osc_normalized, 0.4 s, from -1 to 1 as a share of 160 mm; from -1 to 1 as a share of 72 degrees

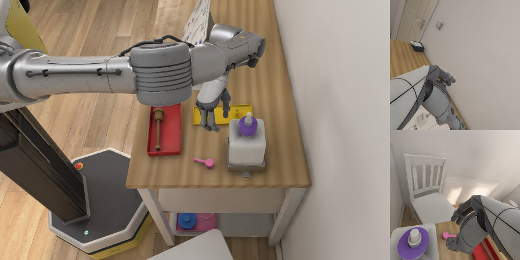R 574 -314 210, 14 -15 -98, -85 -52 -4, 40, tips 14 24 134, 25 80 135, 7 80 135, -11 43 71. L 609 173 449, 51 -79 -34, -78 -59 19, 104, tips 9 10 133, 25 -112 135, 7 -113 135, -11 -113 131. Base. Camera 379 -828 927, 13 57 -81, 95 -32 -8

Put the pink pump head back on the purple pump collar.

[-0.188, -0.033, -0.342, -0.064, -0.055, 0.212, 0.11, -0.002, -0.029, 0.007, 0.005, 0.018, 0.004, 0.000, 0.017, 0.006, -0.001, 0.000, 0.006, 0.000, 0.000, 0.000, 0.000, 0.000, 0.000, -1.00, 0.000, 0.000, 0.000, 0.000, 0.000, 0.000, 0.000, 0.000, 0.000, 0.000, 0.000, 0.000, 0.000, 0.000, 0.000]
